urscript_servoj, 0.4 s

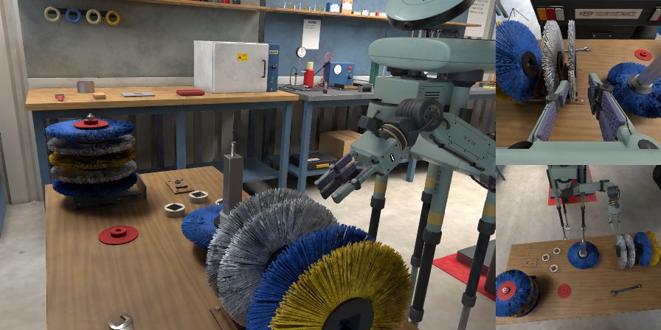R joints -110 84 64 113 95 61 -10, 655 393 228, 82 10 -57, 13 -99 0, 34. Torso joints 571. Base. Camera 1053 1009 502, -32 -90 -31, -95 32 4
servoj([-1.9240, 1.4663, 1.1207, 1.9783, 1.6512, 1.0715, -0.1818])
rq_move(182)
set_torso([0.571])
set_base([0.000, 0.000, 0.0000])

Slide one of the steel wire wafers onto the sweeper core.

servoj([-1.8258, 1.4484, 1.1824, 1.8592, 1.7144, 1.0188, -0.1478])
